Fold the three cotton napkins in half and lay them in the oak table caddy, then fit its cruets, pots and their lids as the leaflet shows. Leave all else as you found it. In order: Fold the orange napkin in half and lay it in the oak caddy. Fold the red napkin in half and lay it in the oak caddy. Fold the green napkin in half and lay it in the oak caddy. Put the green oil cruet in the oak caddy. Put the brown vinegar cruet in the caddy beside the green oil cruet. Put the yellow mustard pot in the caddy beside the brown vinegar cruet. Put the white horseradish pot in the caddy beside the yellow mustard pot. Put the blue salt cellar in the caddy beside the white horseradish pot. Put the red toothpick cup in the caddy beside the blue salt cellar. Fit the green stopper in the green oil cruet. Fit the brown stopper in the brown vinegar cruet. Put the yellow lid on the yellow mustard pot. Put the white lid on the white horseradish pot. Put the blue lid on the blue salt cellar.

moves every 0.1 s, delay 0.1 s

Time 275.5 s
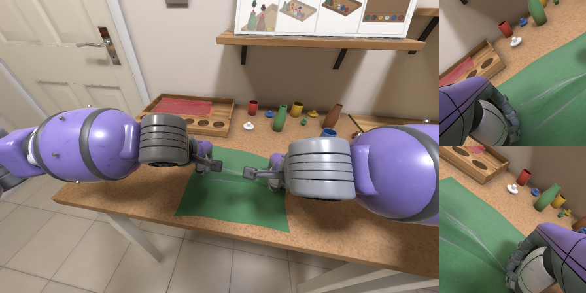C542 R534584308500600499525501597000t517545620i521558624m504558623r488558621e602533269 L489584320500600500476500403000t516455621i521444623m504438624r487441622e407542291 E508542

Rt500503500i500495499r500498500 Lt499507503m500498501r500501500
Rt500505498i500494498m500498500r500498500 Lt500494498i500503499m500500499r500503500
Lt501485496i500507498m500502499
Rt501511495i499490496m500496499r500498500 Lt502480492i499511496m500505498
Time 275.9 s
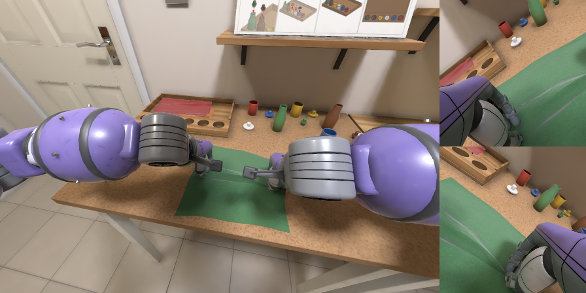C542 R534584308500600499525501597000t517545621i521558624m504557623r488556622e602533269 L489584320500600500476500403005t515460623i521442624m504438625r487442621e407542291 E508542

Lt503481492i499510496m500506498
Rt501512495i499489496 Lt502485493i499510496r500501500
Lt500511504i500500501m500501502
Rt501511496m500498500 Lt501505502m500498501r500502500
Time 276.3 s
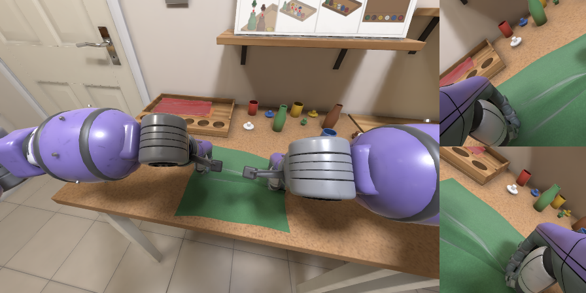C542 R534584308500600499525501597000t516546621i520558624m504555623r488554621e602533269 L489584320500600500476500403000t514451620i521444624m504443623r487443621e407542291 E508542

Rt501510496i500489497 Lt502496498i500505498m500501500r500502500
Rt502518491i500485494m500495498r500499500 Lt500501502i500502501m500503501r500504500
Rt502520490i500483494m500494498 Li500502501m500503501r500504500
Rt502521489i499483493r500498500 Li500503501m500503501r500505500
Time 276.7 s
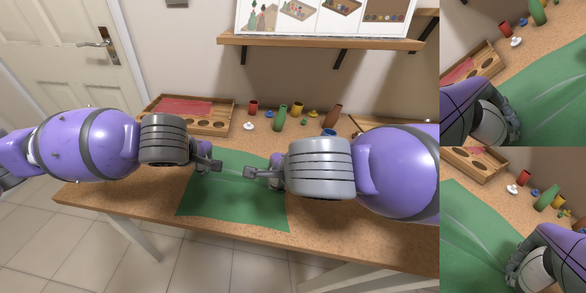C542 R534584308500600499525501597000t516547621i521557625m504554623r488554622e602533269 L489584320500600500476500403000t515456623i521445625m504445625r487447621e407542291 E508542

Ri498483493 Lt500497501i500505500m500505500r500505500
Ri497483493m501494498 Lt501495500i500506499r500505500
Rt503520490r500499500 Li500507499m500505500r500503500
Ri499482492 Lt501495499i500504499m500501500
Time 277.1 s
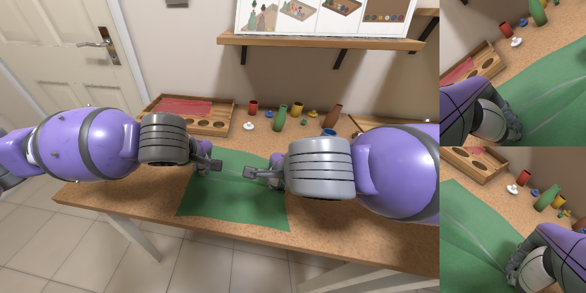C542 R534584308500600500525501597000t515548620i520557625m504553624r488552622e602533269 L489584320500600500476500403000t514458625i521448626m504449626r487452622e407542291 E508542

Rt504520489i500481492m500494497r500499500 Lt502483494i499512495m500506497
Rt504521489r500499500 Lt504471488i498518492m500509496
Lt505463482i497523489m501511494
Rr500499500
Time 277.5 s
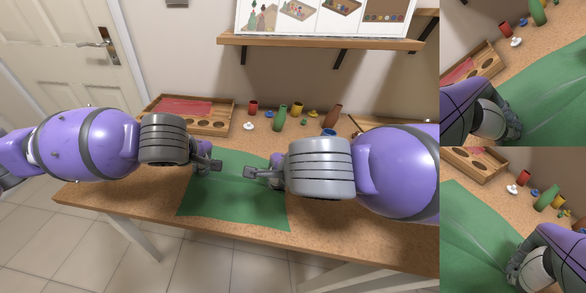C542 R534584308500600500525500597000t515548621i520557625m504553624r488551622e602533269 L489584320500600500476500403000t514455625i521449626m503451625r487453621e407542291 E508542

L500499500
Rm501493497 L501497500
L501495500
L500494500
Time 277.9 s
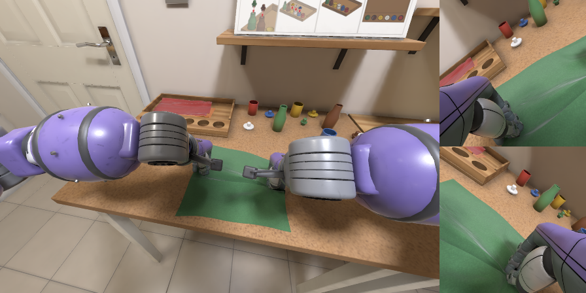C542 R534584308500600500525500597000t515548621i520557625m504553624r488551622e602533269 L489583319500600500476500403000t514453624i522449626m506451625r487453621e407542291 E508542

Ri499480492 L500495500t505468484i496522490
L500497500t501502500i499501499m498499500r500496500
L500498500t501504500i499500500m499499500
Rt505522488r500499500 L500498500t500504499i500497500m499497500r500496500
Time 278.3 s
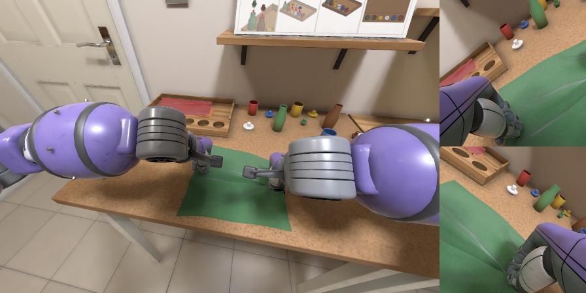C542 R534584308500600500525500597000t514548621i517557626m504553624r488551622e602533269 L489582319500600500476500403000t514455625i522448626m505450625r487451621e407541291 E508542

L500498500i500501500m499498500
Lt500506499i501495500m499493500r500494500
L500499500t500504500i500497500m499497500r500497500
L500499500t500507500i499493500m500494500r500493500
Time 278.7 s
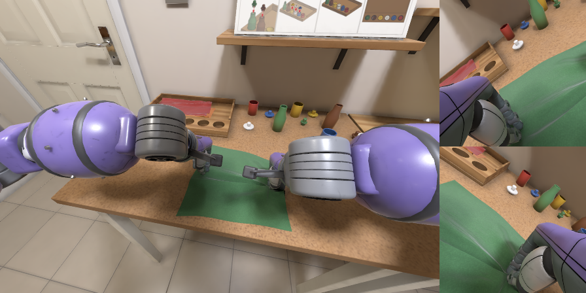C542 R534584308500600500525500597000t514548621i517557626m504553624r488550622e602533269 L489581319500600500476500403000t514460624i522446627m503446625r487446621e407541291 E508542

L500499500t500507500i499491499m500493500r500493500
L500499500t501505501i499495499m501494500
Li500495498
hold
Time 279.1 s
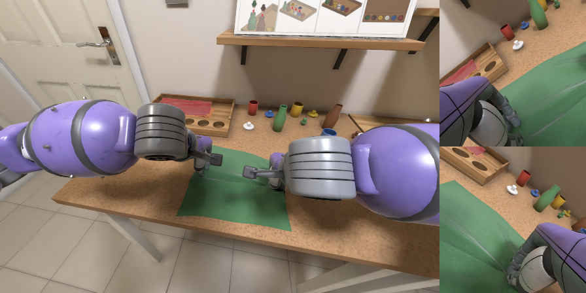C542 R534584308500600500525500597000t514548621i517557626m504553624r488550622e602533269 L489581319500600500476500403011t515467624i521442626m504439625r487439621e407541291 E508542

Li500498500m500501500
Lt500503500i500496500m500497500r500496500
hold
L500499500r500497500
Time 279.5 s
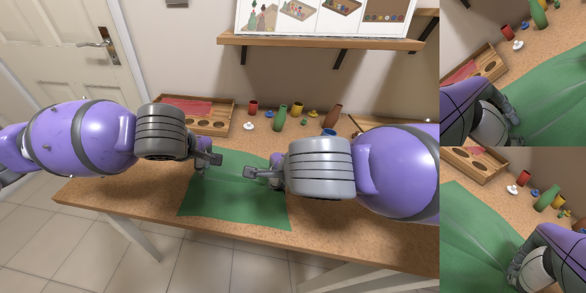C542 R534584308500600500525500597000t514548621i517557626m504553624r488550622e602533269 L489581319500600500476500403015t515468625i521438625m504438625r487437621e407541291 E508542

hold
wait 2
Lt500504500i500496500m500496500r500496500
hold
L500500499
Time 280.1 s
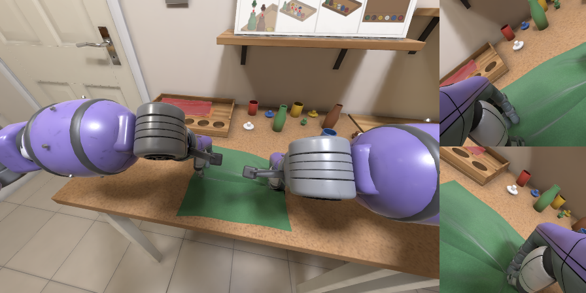C542 R534584308500600500525500597000t514548621i517557626m504553624r488550622e602533269 L489580319500600500476500403020t515471625i521435625m504435625r487434621e407540291 E508542

hold
hold
Lr500501500
Lt500505500i500496500m500496500r500496500
hold
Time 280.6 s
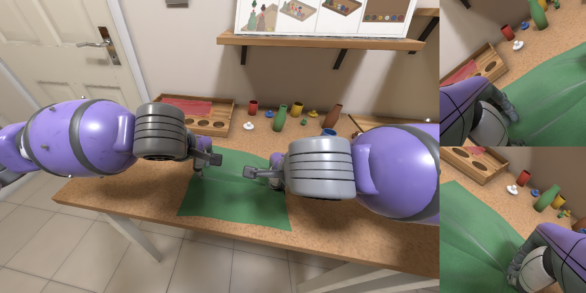C542 R534584308500600500525500597000t514548621i517557626m504553624r488550622e602533269 L489580319500600500476500403027t515474625i521432625m504432625r487431621e407540291 E508542

hold
hold
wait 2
Lt500505500i500495500m500495500r500495500
L500500499
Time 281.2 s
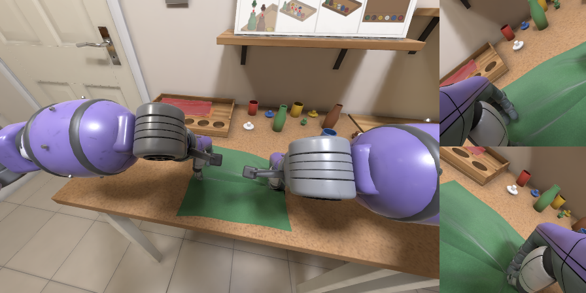C542 R534584308500600500525500597000t514548621i517557626m504553624r488550622e602533269 L489580319500600500476500403036t515479625i521428625m504428625r487427621e407540291 E508542

hold
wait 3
Lt501503500i500497500m500497500r500497500
hold
hold
